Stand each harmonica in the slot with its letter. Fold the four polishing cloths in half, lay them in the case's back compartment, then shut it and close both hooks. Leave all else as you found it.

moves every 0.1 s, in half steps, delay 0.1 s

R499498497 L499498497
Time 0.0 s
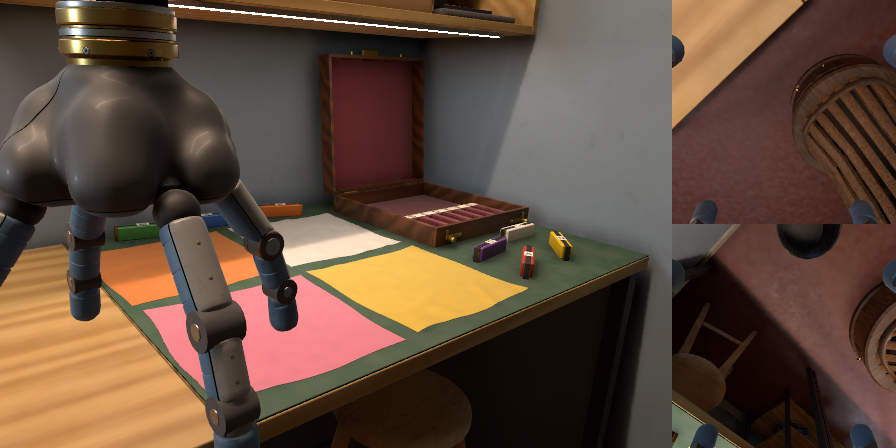C516 R645541399500600500426500433196t500390679i609500679m500609679r391500679e655483296 L472545328500600500574500567195t500610679i610500679m500390679r390500679e555471266

hold
L497498497
L491498496502502501500
L485498494502504501500
L479498493502504501500
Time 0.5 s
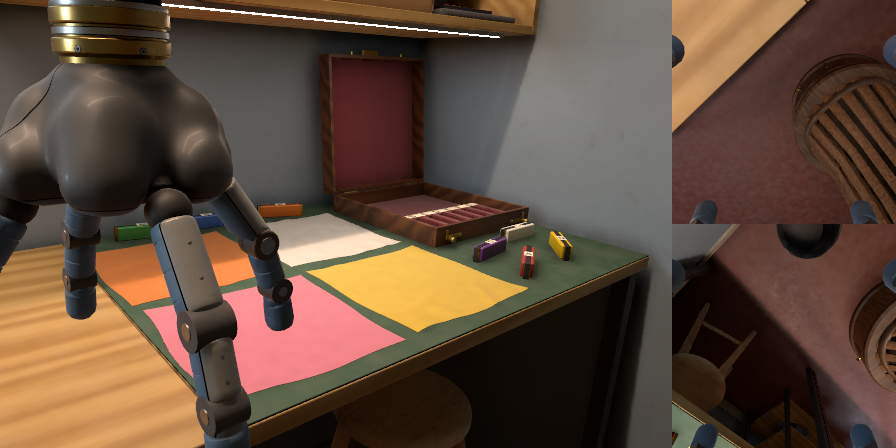C516 R644541399500600500426500433196t500390679i609500679m500609679r391500679e655483296 L470544328500600500575500566195t500610679i610500679m500390679r390500679e554471266

L475496493502504501500e484514497
L469494491503506503500
L462494488503508503500
L458494486503510503500e474520500
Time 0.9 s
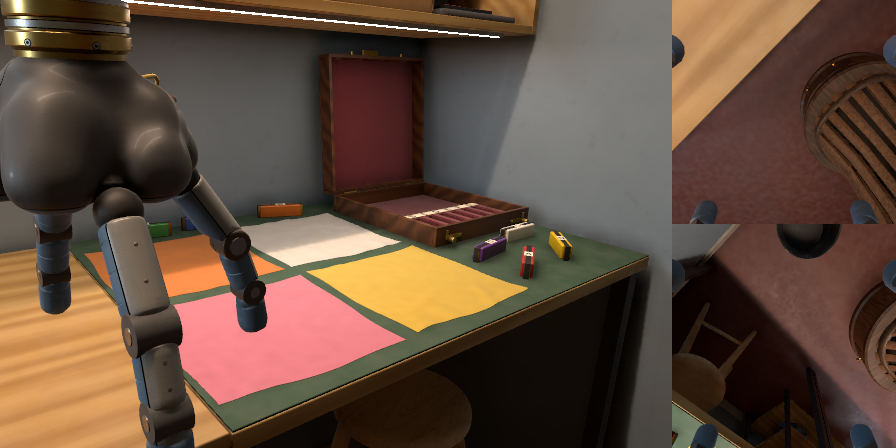C516 R644541399500600500426500433196t500390679i609500679m500609679r391500679e655483296 L464544327498600502578501563195t500610679i610500679m500390679r390500679e551474266

L455492487503510503500e471524496
L450492485503512503500e467526495
L447490482503514503500e466526494
L444490478504514506500e463528491
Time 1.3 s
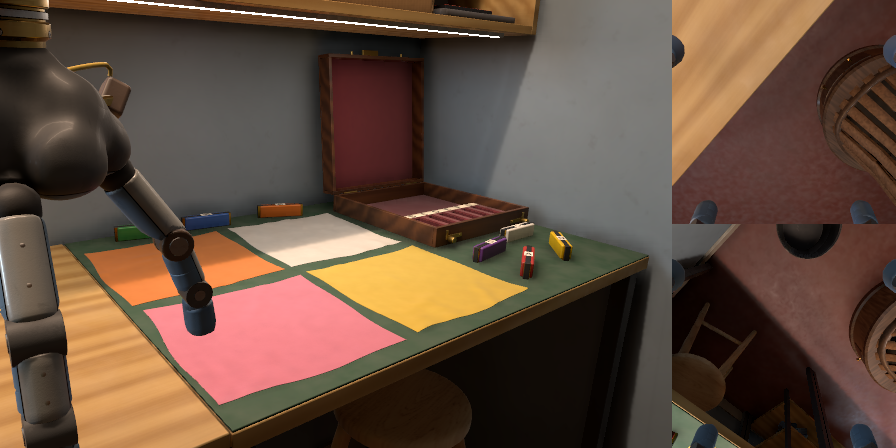C516 R644541399500600500426500433196t500390679i609500679m500609679r391500679e655483296 L454542324496600503583502556195t500610679i610500679m500390679r390500679e544479265

L440488477504516506500e461530490
L439486474504518506500e457532488
L436486471503520508500e454532485
L435484468501522507500e451532481
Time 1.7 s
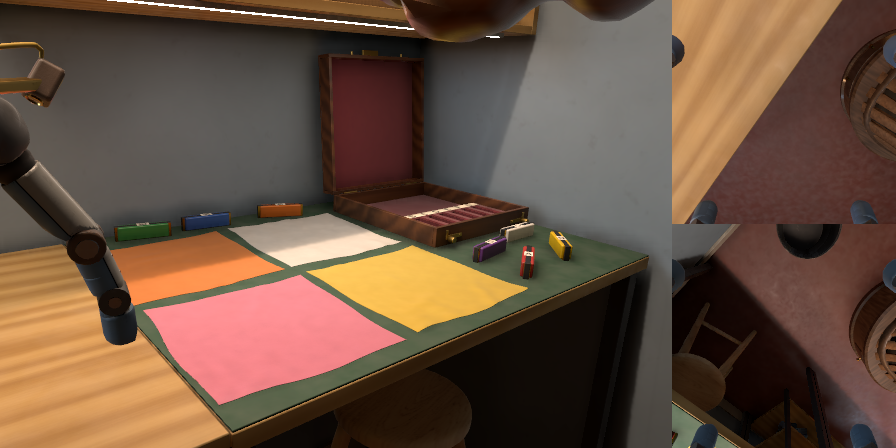C516 R644541399500600500426500433196t500390679i609500679m500609679r391500679e655483296 L440540320492599507590504544195t500610679i610500679m500390679r390500679e535486263

L436484466501522507500e448532478
L438484463501524507500e450532474
L439482459501526509500e449532472
L440480457501528509500e446532468
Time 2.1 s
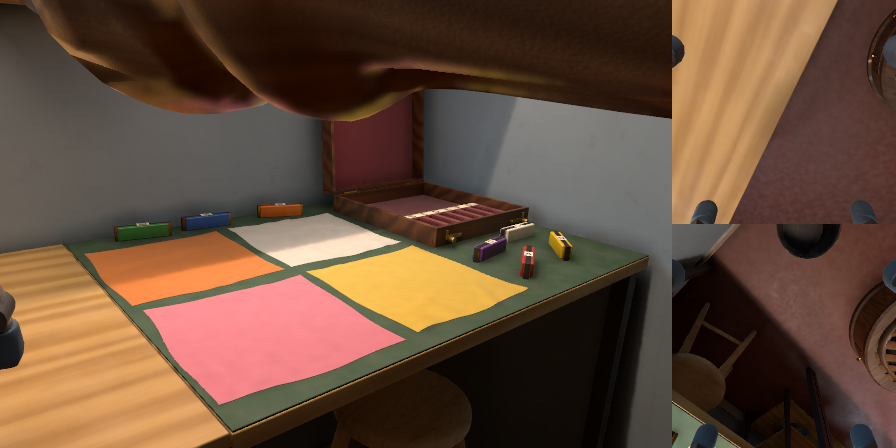C516 R644541399500600500426500433196t500390679i609500679m500609679r391500679e655483296 L426536312488599509596510527195t500610679i610500679m500390679r390500679e524493258

L443480454499530508500e446532464
L445482450498530510500e446530459
L448482448496532509500e445528455
L454482445494534508500e444526452
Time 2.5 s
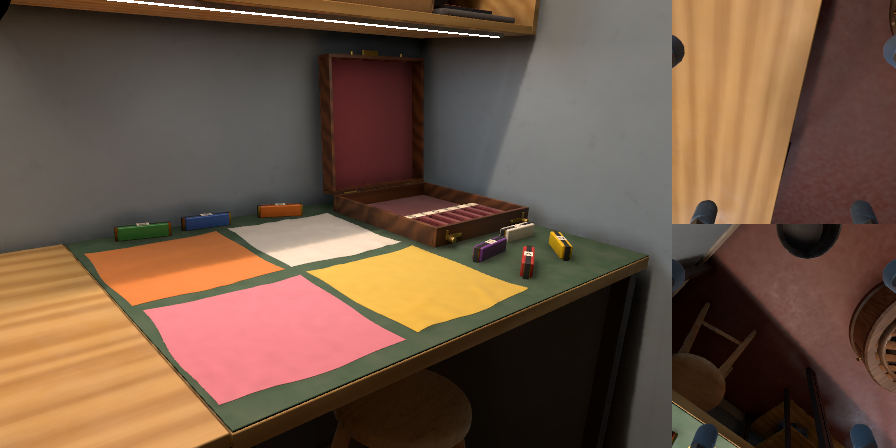C516 R644541399500600500426500433196t500390679i609500679m500609679r391500679e655483296 L413532303483598511599517503195t500610679i610500679m500390679r390500679e511500250

L457482443495536507500e448524449
L462482440495536507500e449522446
L466486438492538508500e452520440
L471488435491538507500e452518438
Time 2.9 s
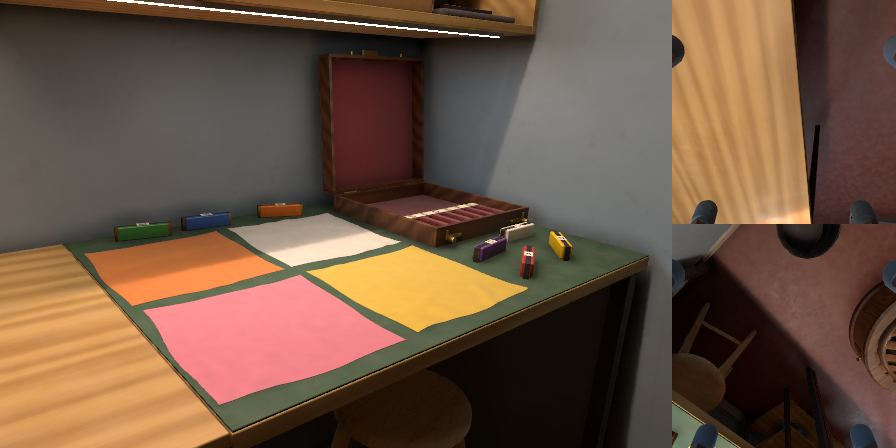C516 R644541399500600500426500433196t500390679i609500679m500609679r391500679e655483296 L404528290481597511594522475195t500610679i610500679m500390679r390500679e499506238

L479490443490542504500e455514437
L492502479493556506500e461510440
L507518518496572505500e468506443
L523530532498578504500
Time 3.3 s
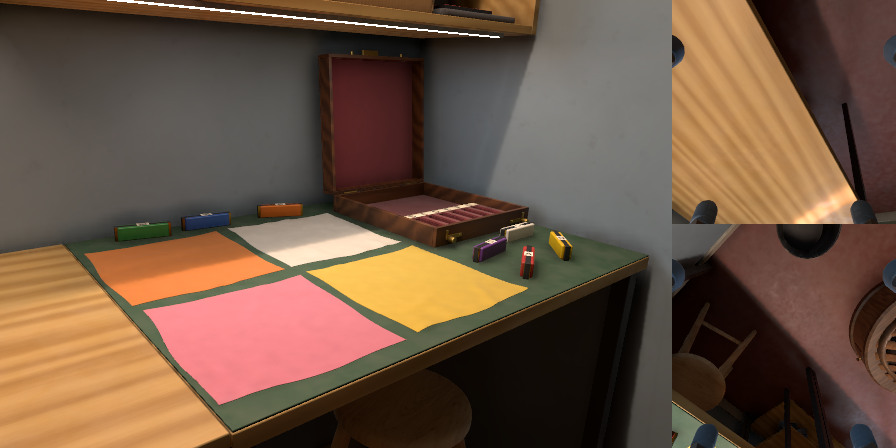C516 R644541399500600500426500433196t500390679i609500679m500609679r391500679e656483296 L401527283481597512575523438195t500610679i610500679m500390679r390500679e489509224

L534538528499578502500
L545544521501576498500e484504441
L555550513502574496500e490502441
L561552500502572494500e494500437
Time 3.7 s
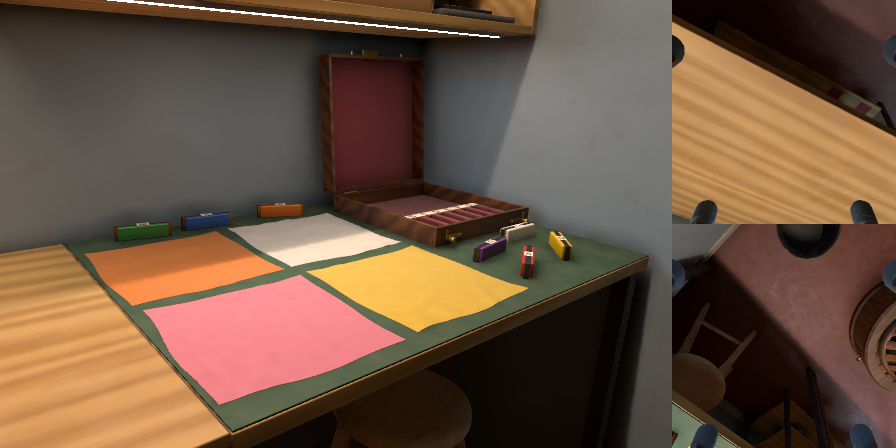C516 R644541399500600500426500433196t500390679i609500679m500609679r391500679e655483296 L409536289490597520527522406195t500610679i610500679m500390679r390500679e484510210

L539538480498562499500e495496446
L504520460497550507500e495496456
L484510452495542511500e496496464
L482508451495540511500e497496466
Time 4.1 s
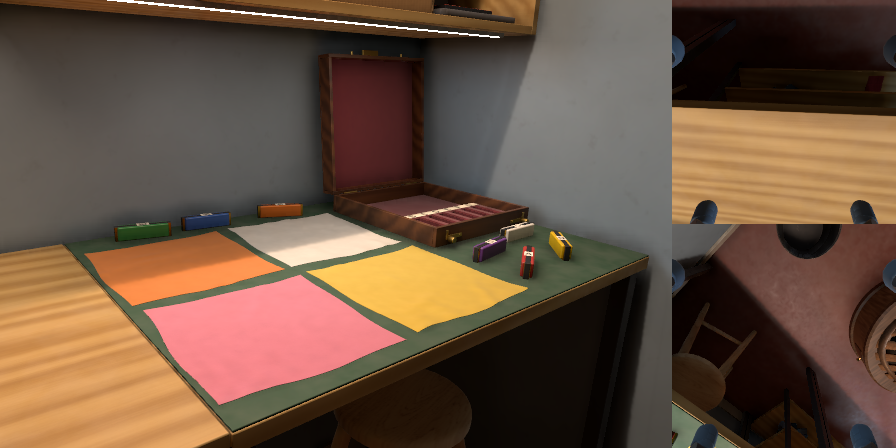C516 R644541399500600500426500433196t500390679i609500679m500609679r391500679e655483296 L415544284496598520483519403195t500610679i610500679m500390679r390500679e483510197

L484506452493540510500e497496466
L485506452493538510500e497496466
L487506455493538510500e497494466
L487506455494536508500e499494467
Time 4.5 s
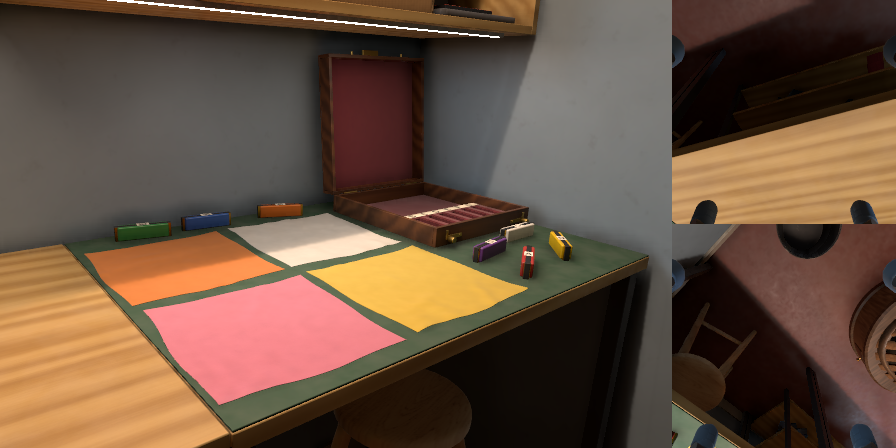C516 R644541399500600500426500433196t500390679i609500679m500609679r391500679e655483296 L412546274494598517452512413195t500610679i610500679m500390679r390500679e482509189

L488504456494534508500e500494470
L489504459492534508500e499494471
L492504462492532508500e498494473
L493504465493530506500e500494474
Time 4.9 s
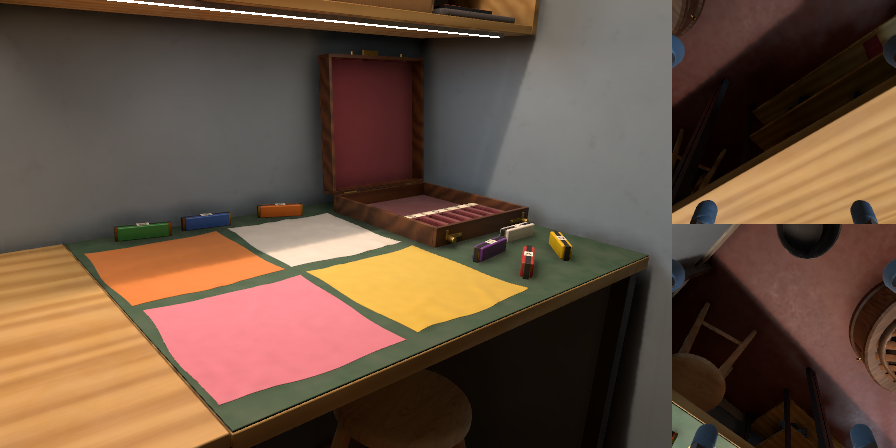C516 R644541399500600500426500433196t500390679i609500679m500609679r391500679e656483296 L409547265492599514430504429195t500610679i610500679m500390679r390500679e482507182

L493502465496528505500e501494477
L493502466496526505500e501494477
L494502469494524504500e500494478
L495502472494522504500e500494480
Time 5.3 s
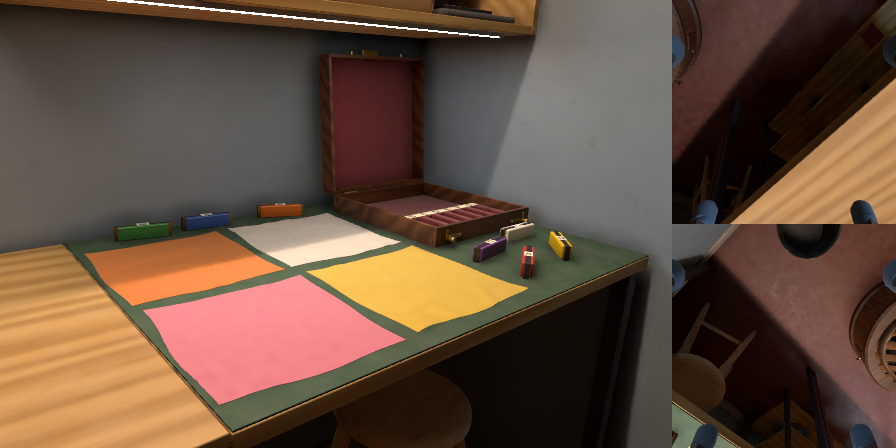C516 R644541399500600500426500433196t500390679i609500679m500609679r391500679e656483296 L408547258491599512416498446195t500610679i610500679m500390679r390500679e482506176

L494502473496520505500e502494481
L495500476497518503500e503496484
L496500479497516503500e501496487
L497500481497512503500e501496487
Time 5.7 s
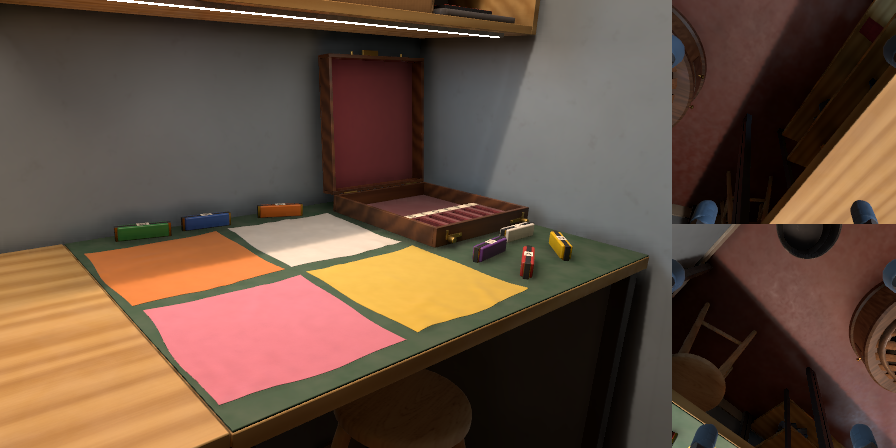C516 R644541399500600500426500433196t500390679i609500679m500609679r391500679e655483296 L407548253490599510409494460195t500610679i610500679m500390679r390500679e482504172

L498500484497510501500e500496489
L499500487497510501500e501498494
L500500489
L499500493500504500500
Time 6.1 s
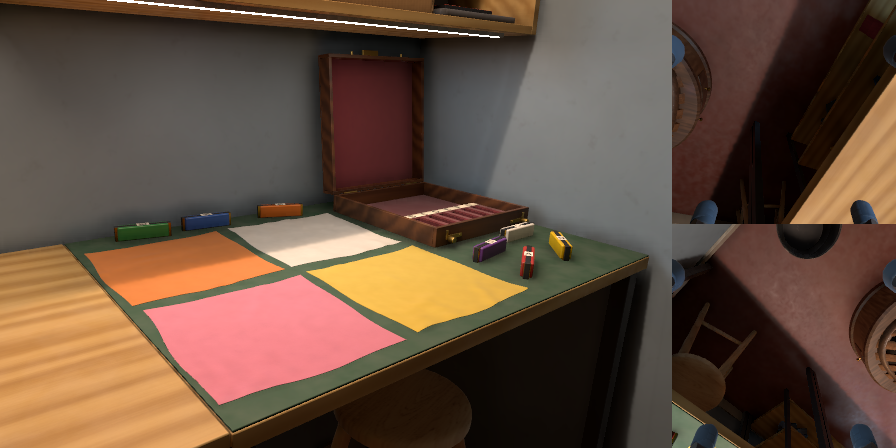C516 R644541399500600500426500433196t500390679i609500679m500609679r391500679e655483296 L406548250489599508406492467195t500610679i610500679m500390679r390500679e482504170

hold
hold
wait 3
L500500496
L501500494
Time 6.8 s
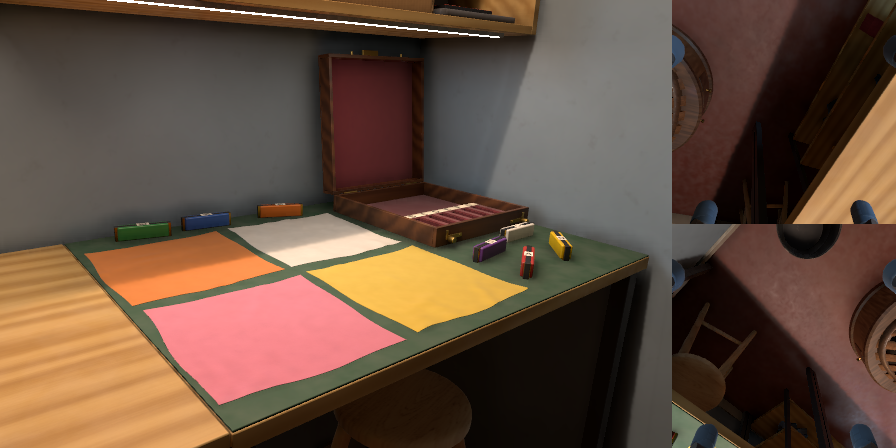C516 R644541399500600500426500433196t500390679i609500679m500609679r391500679e656483296 L406548249489599508405492469195t500610679i610500679m500390679r390500679e482503169

hold
hold
R497498497
R493498495
R486498492500502500500
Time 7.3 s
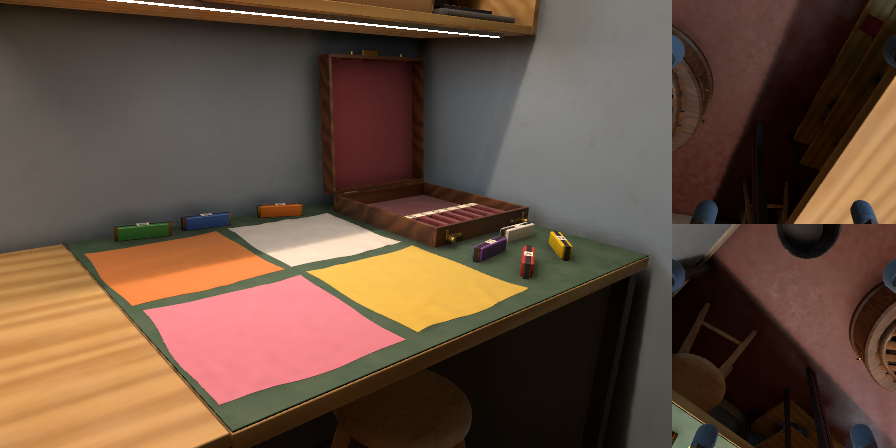C516 R644541399500600500426500433196t500390679i609500679m500609679r391500679e655483296 L406548249489599508405492469195t500610679i610500679m500390679r390500679e482503169

R479498489502504501500
R465500485502506501500
R454500480501508503500e494506489
R445500476499508502500e503498488
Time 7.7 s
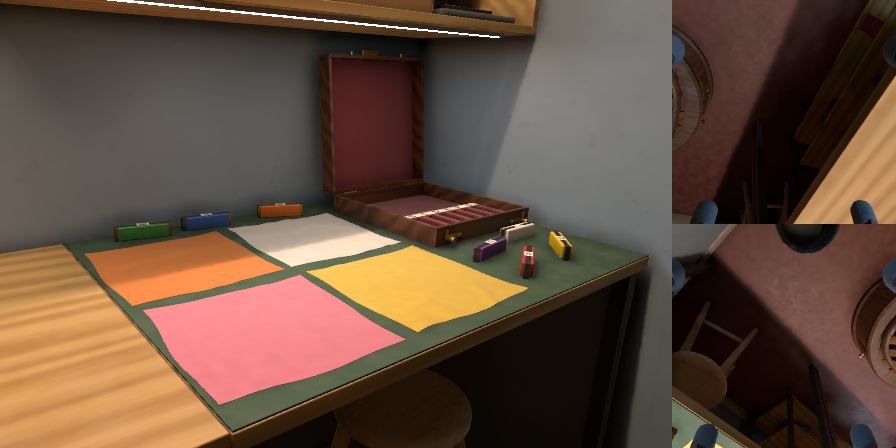C516 R639542397500600501424500435196t500390679i609500679m500609679r391500679e653485294 L406548249489599508405492469195t500610679i610500679m500390679r390500679e482503169

R437502473499508502500e491508485
R431504473501510503500e487512486
R429502472501510503500e500502489
R429502472500510504500e496504490
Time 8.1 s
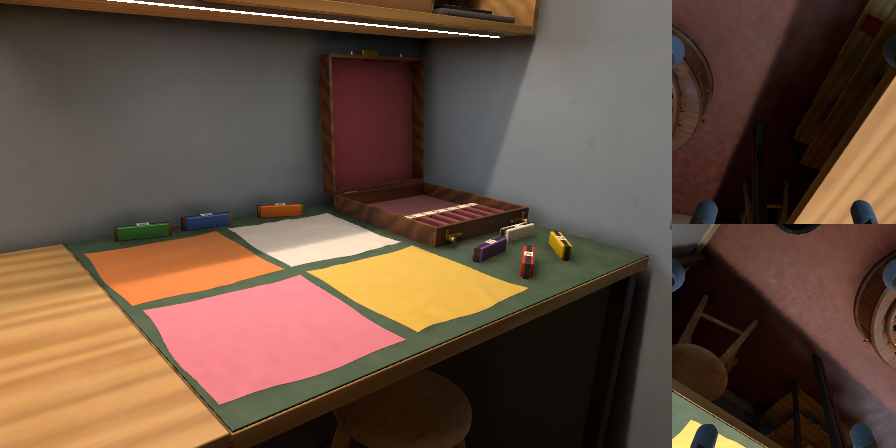C516 R626543392499600501420500441196t500390679i609500679m500609679r391500679e652486291 L406548249489599508405492469195t500610679i610500679m500390679r390500679e482503169

R429502472500510504500
R429502472500510504500
R429502472500512504500
R429504472499512502500
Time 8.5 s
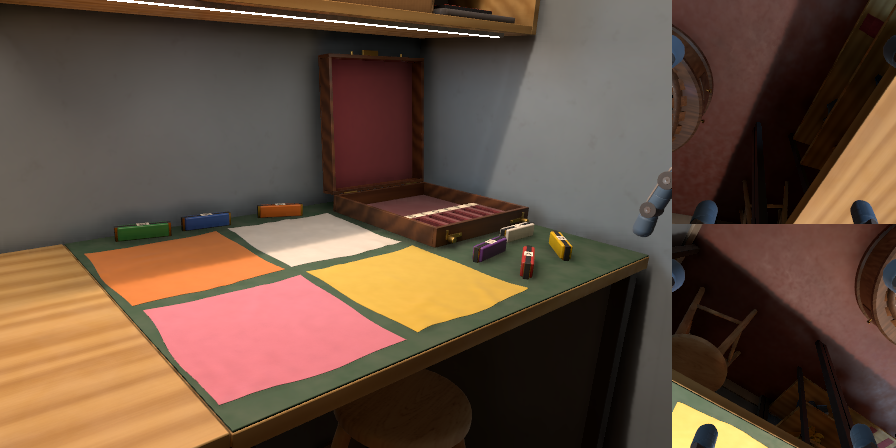C516 R610543386496600502415498447196t500390679i609500679m500609679r391500679e648489288 L406548249489599508405492469195t500610679i610500679m500390679r390500679e482503169

R429504472499510502500
R429502472500510504500
R427502471500510504500
R430502470501510503500
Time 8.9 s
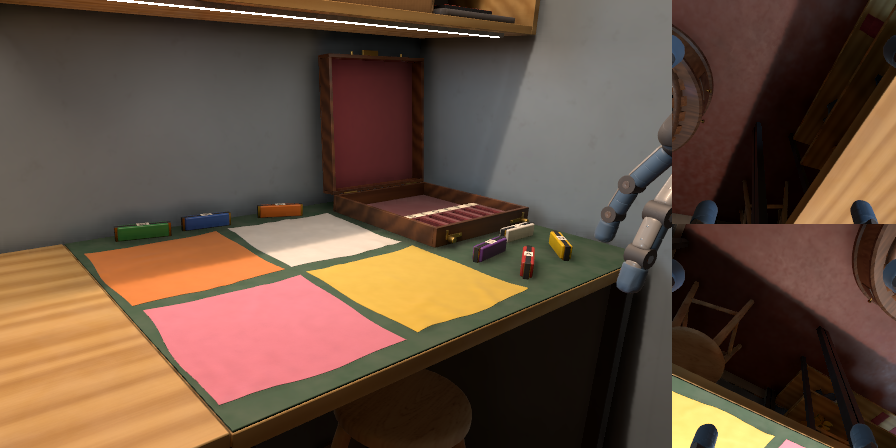C516 R593544380495600503411497455196t500390679i609500679m500609679r391500679e641494286 L406548249489599508405492469195t500610679i610500679m500390679r390500679e482503169

R429504472501510503500
R429504472500510504500
R429502472500510504500
R429502472501510503500
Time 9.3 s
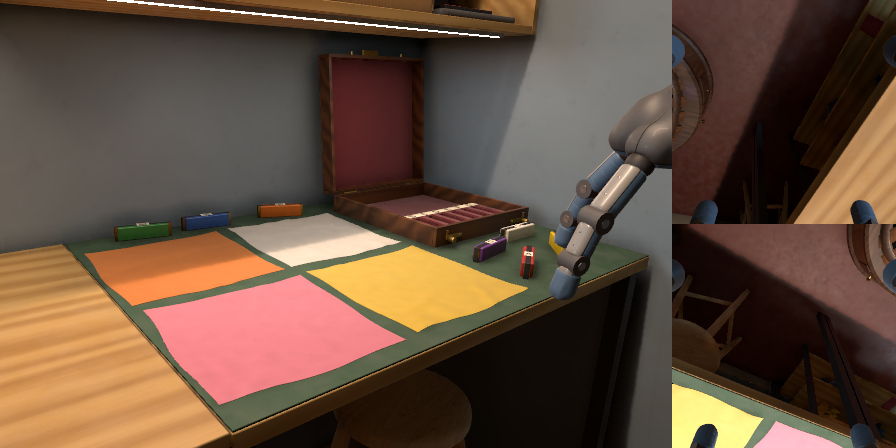C516 R577545374493600505407495463196t500390679i609500679m500609679r391500679e635497284 L406548249489599508405492469195t500610679i610500679m500390679r390500679e482503169

R431504473499510502500
R429504472498510504500
R430502470500510504500
R428502469501510503500
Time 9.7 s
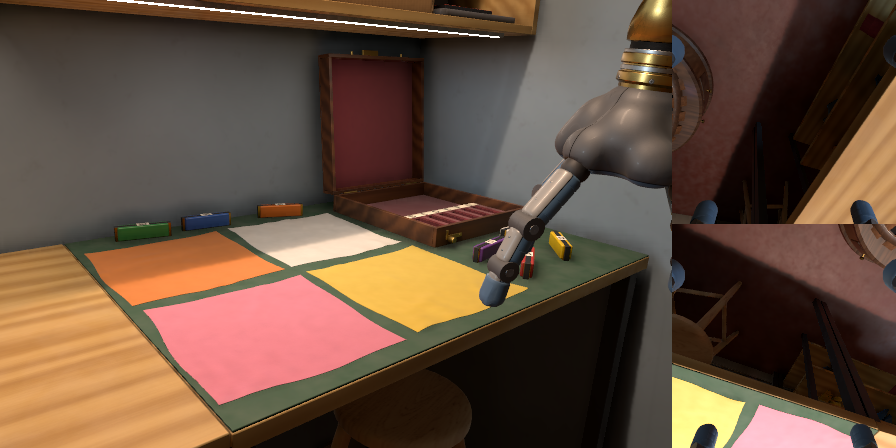C516 R561546368492600506405494471196t500390679i609500679m500609679r391500679e629500284 L406548249489599508405492469195t500610679i610500679m500390679r390500679e482503169

R429502472501510503500
R431504473501510503500
R435504474500510504500
R444502478500508504500
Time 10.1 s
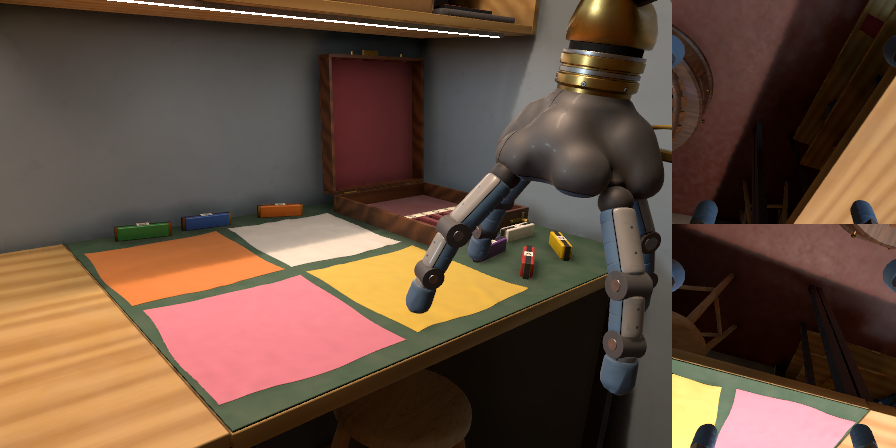C516 R545547362491599507403492479196t500390679i609500679m500609679r391500679e622503285 L406548249489599509405492469195t500610679i610500679m500390679r390500679e482503169

R453500482501506503500
R467502486501506503500
R477502488499504502500
R485500494
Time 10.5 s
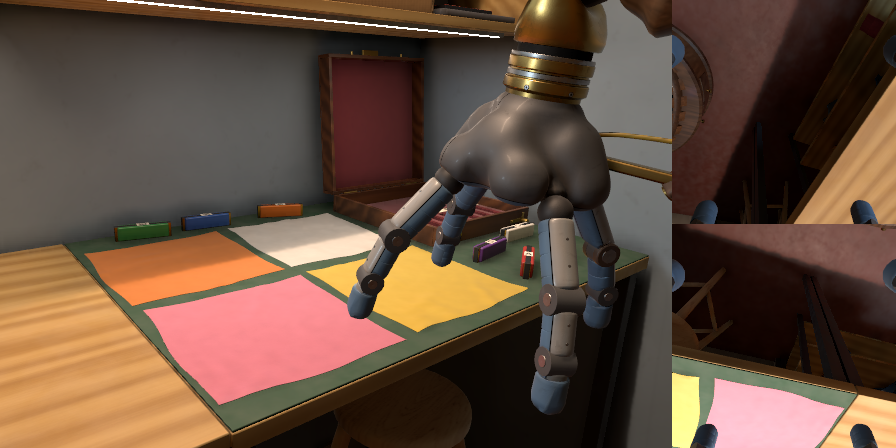C516 R534548358489599509402491484196t500390679i609500679m500609679r391500679e617505286 L406548249489599509405492469195t500610679i610500679m500390679r390500679e482503169

R493498497
R499498497
hold
hold
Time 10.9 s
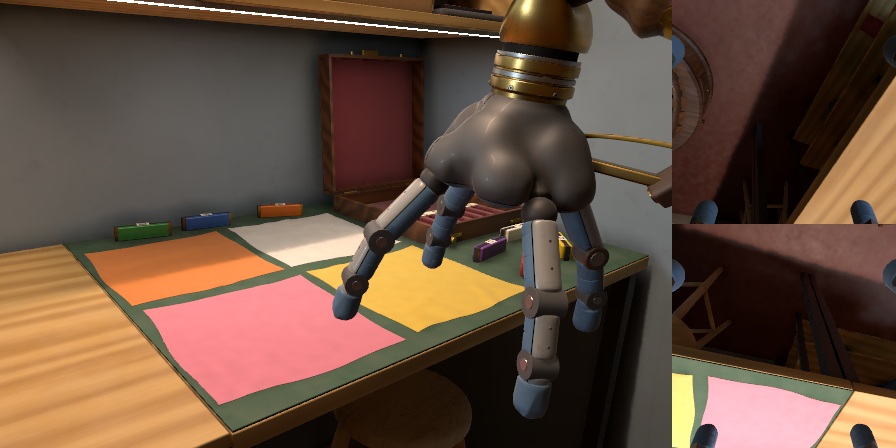C516 R532548357489599508402490485196t500390679i609500679m500609679r391500679e616505286 L406548249489599509405492469195t500610679i610500679m500390679r390500679e482503169

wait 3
R503498499
hold
R503500499
R503500499
hold
B502498499
B506493496
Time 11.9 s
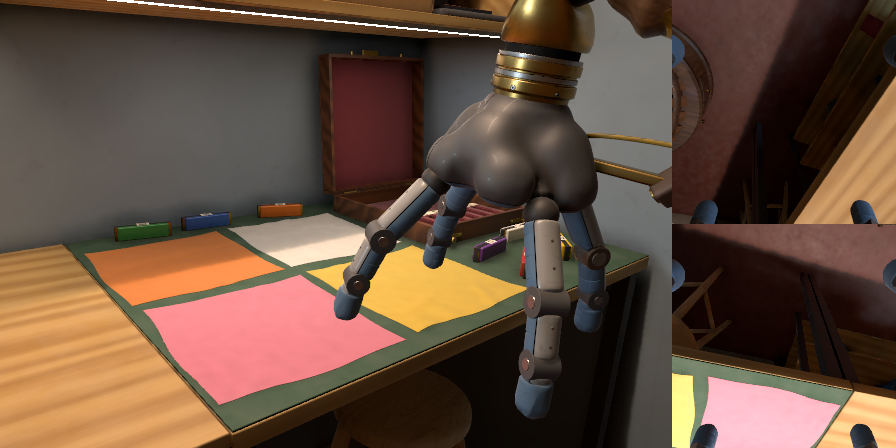C516 R532548357489599508402490485196t500390679i609500679m500609679r391500679e616505286 L406548249489599509405492469195t500610679i610500679m500390679r390500679e482503169

B513486492
B521478489
L503498508 B527470485
B532464481
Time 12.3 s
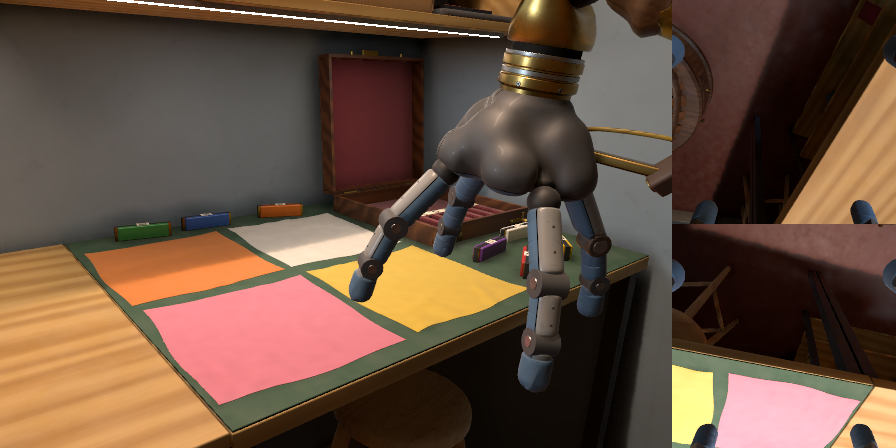C516 R536547367489599509401490488196t500390679i609500679m500609679r391500679e618505293 L407548262489599509405493471195t500610679i610500679m500390679r390500679e482503178

B536459479
B540456477
B542453475
B543451474
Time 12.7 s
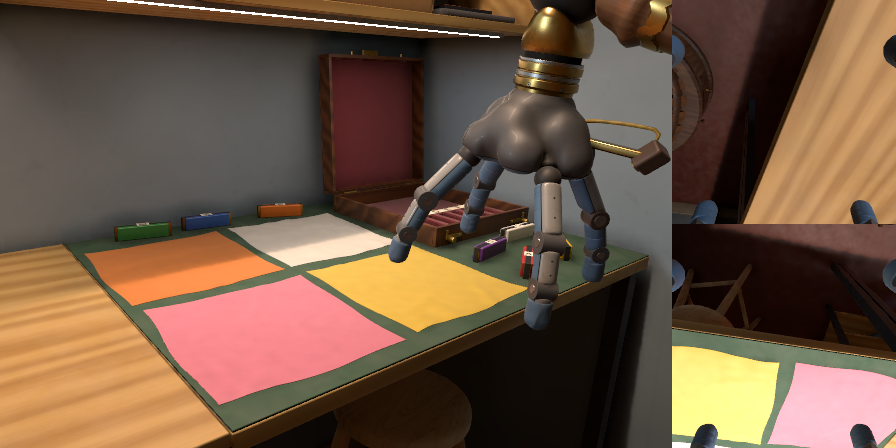C516 R549548394490599509401490495196t500390679i609500679m500609679r391500679e624505312 L413548298490599510403492478195t500610679i610500679m500390679r390500679e481503206

B543451475
B542452475
B540454476
B538457477
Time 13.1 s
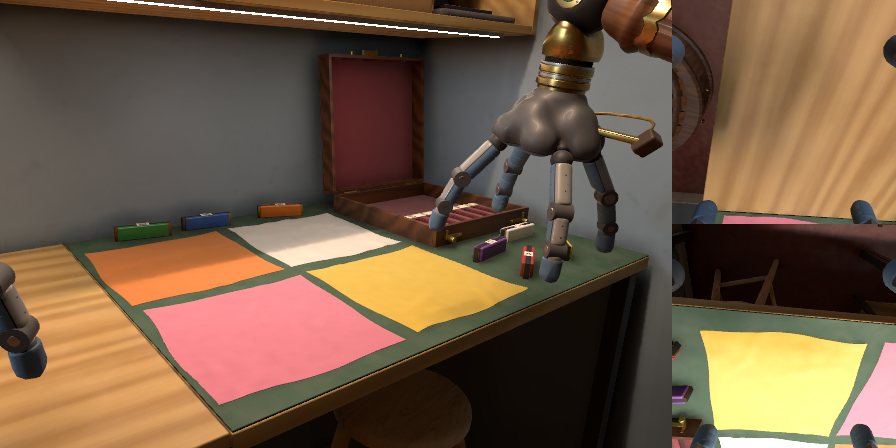C516 R565548422491599510400490502196t500390679i609500679m500609679r391500679e634505335 L422548337491599510401492486195t500610679i610500679m500390679r390500679e483503241

B534462480
B529468483
B524474486
B517481490
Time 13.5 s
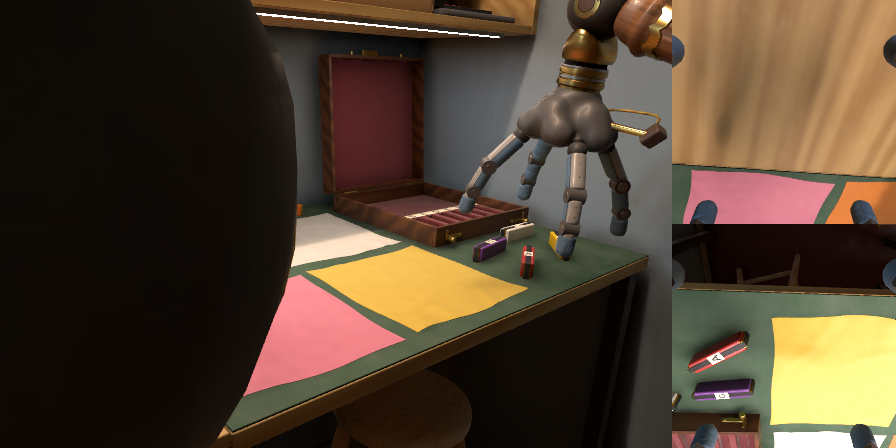C516 R579548443491599510401490508196t500390679i609500679m500609679r391500679e643505352 L431548366491599510401492491195t500610679i610500679m500390679r390500679e486503267

B510489494
hold
hold
hold
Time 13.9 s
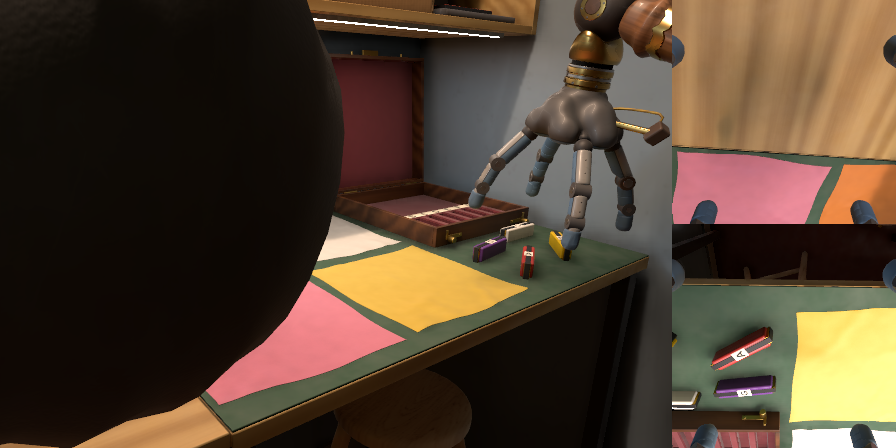C516 R583548447491599510401490510196t500390679i609500679m500609679r391500679e647505357 L434548373491599511401492493195t500610679i610500679m500390679r390500679e488503276

hold
R502502502500502500500
hold
hold
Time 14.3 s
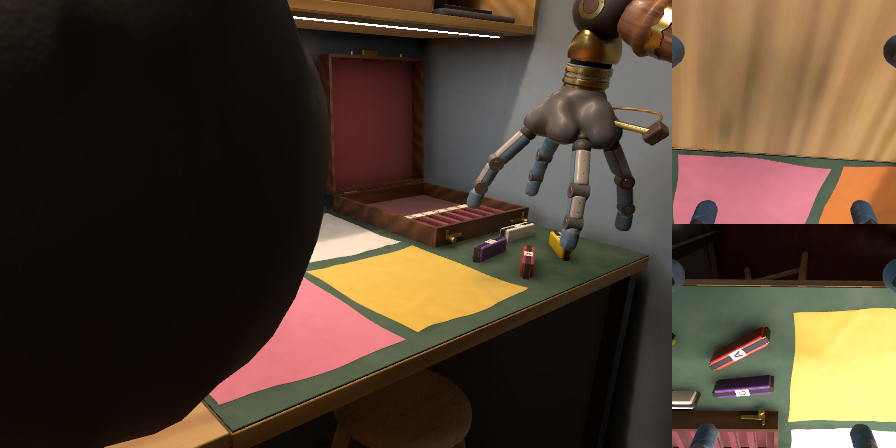C516 R582548447492599511401490511196t500390679i609500679m500609679r391500679e646505357 L433548373492599511401492493195t500610679i610500679m500390679r390500679e488503276

hold
hold
hold
B501499500
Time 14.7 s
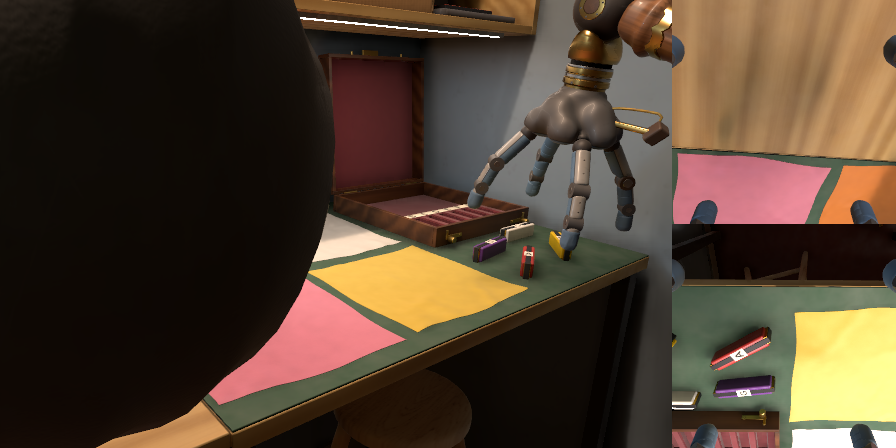C516 R583548447491599511401490511196t500390679i609500679m500609679r391500679e646505357 L434548373492599511401492493195t500610679i610500679m500390679r390500679e488503277

B507493500
B518483500
B530474500
B537467500
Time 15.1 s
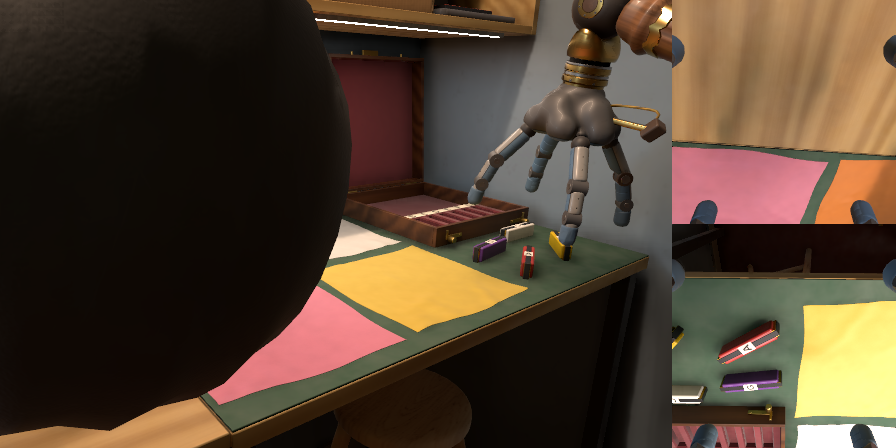C516 R584547453492599512401490510196t500390679i609500679m500609679r391500679e648505362 L435548378492599512401493493195t500610679i610500679m500390679r390500679e489503281

B540464499
B538465499
B532471500
B522479501
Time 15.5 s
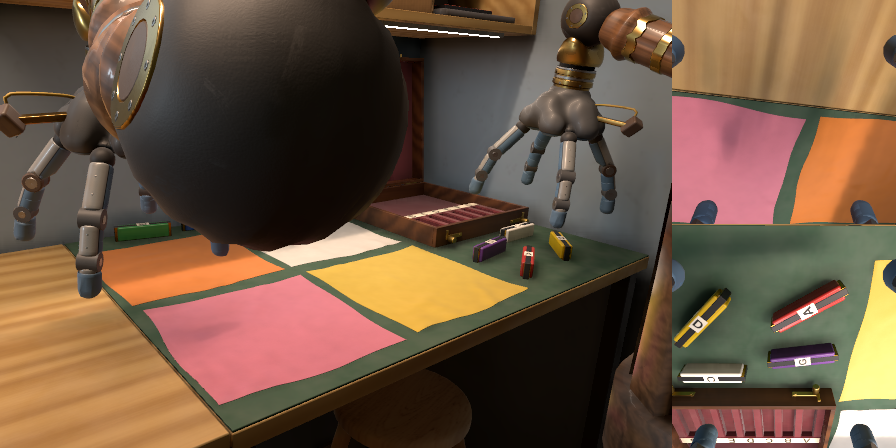C516 R590548477491599510401490511196t500390679i609500679m500609679r391500679e653505384 L441548404492599510401492493195t500610679i610500679m500390679r390500679e494503304

B510490500
hold
hold
hold
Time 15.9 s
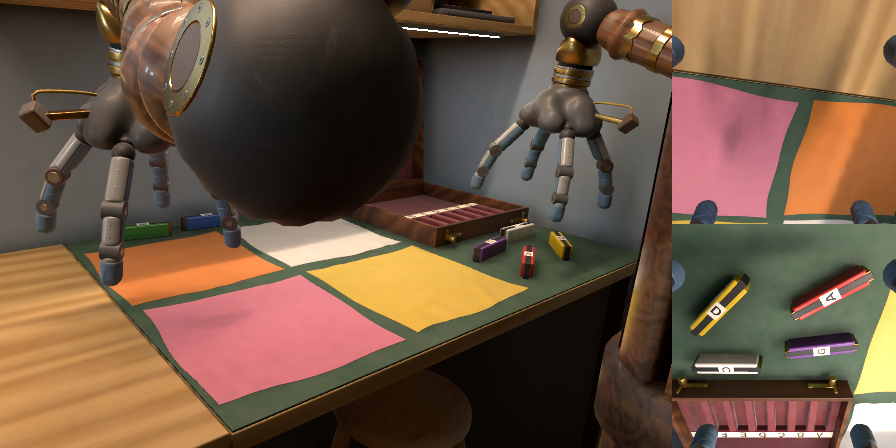C516 R592548482491599511401490511196t500390679i609500679m500609679r391500679e656505392 L443548408491599511401492493195t500610679i610500679m500390679r390500679e497503311

hold
hold
hold
hold
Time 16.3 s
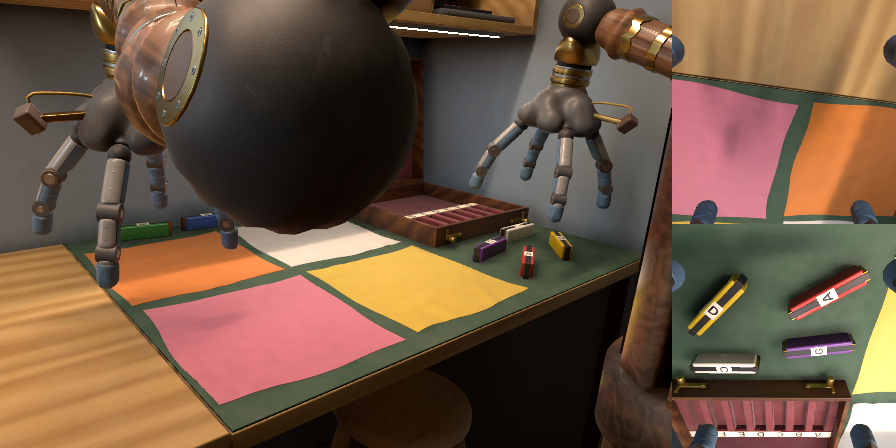C516 R591548482492599511401490511196t500390679i609500679m500609679r391500679e655505392 L442548408492599511401492493195t500610679i610500679m500390679r390500679e497503311

hold
hold
hold
hold
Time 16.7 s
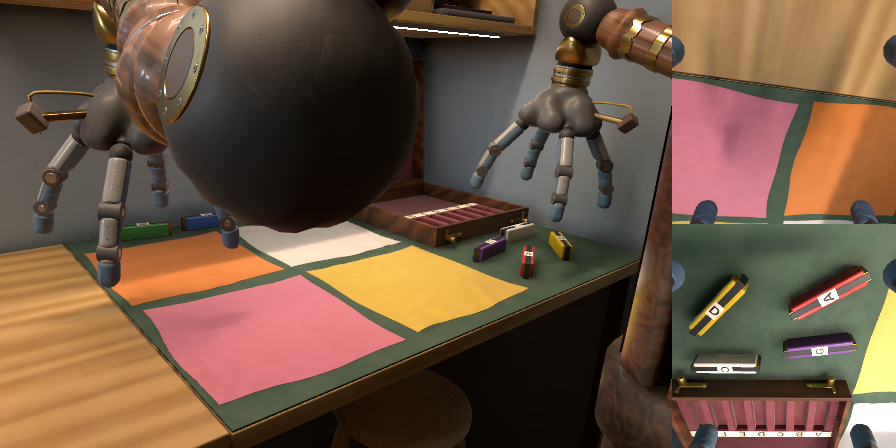C516 R592548482491599511401490511196t500390679i609500679m500609679r391500679e656505392 L443548408492599511401492493195t500610679i610500679m500390679r390500679e497503311

R500500500500502500500
R500502498500504500500t500503500i498500500m500498500r502500500
R501502494500506500500t500506502i491500503m500491503r509500503
R501502494500508500500t500501500i498500500m500498500r502500500
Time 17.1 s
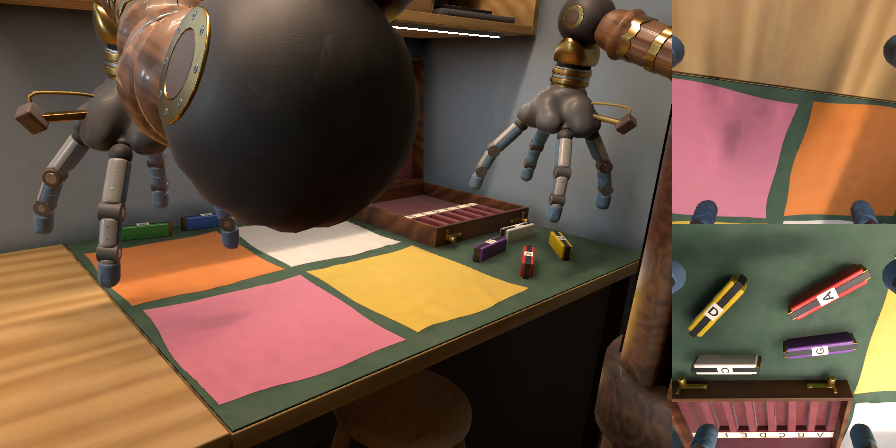C516 R591548482492599511401490513196t500392679i608500679m500608679r392500679e655505392 L443548408492599511401492493195t500610679i610500679m500390679r390500679e497503311

R499502494500510500500t500501500i499500500m500499500r501500500
R499502494500512500500t500508502i488500503m500488503r512500503
R499504494500512500500t500500499i500500499m500500499r500500499
R499504494500512500500t500502498i499500498m500499498r501500498
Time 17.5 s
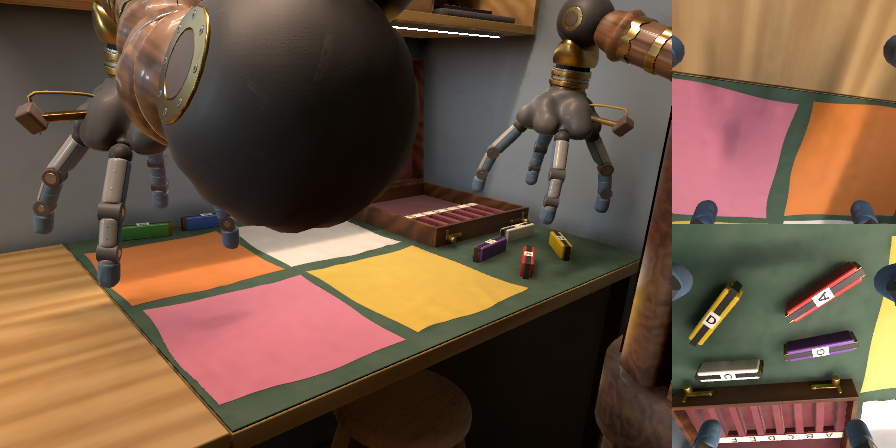C516 R591549480493599512403491521182t500398681i600500681m500600681r400500681e655505391 L443548408492599511401492493195t500610679i610500679m500390679r390500679e497503311

R497504491500512500500t500501498
R497502491500512500500t500504500i498500499m500498499r502500499
R499502492500512500500t500505500i496500500m500496500r504500500
R499504494500510500500t500505500i495500500m500495500r505500500
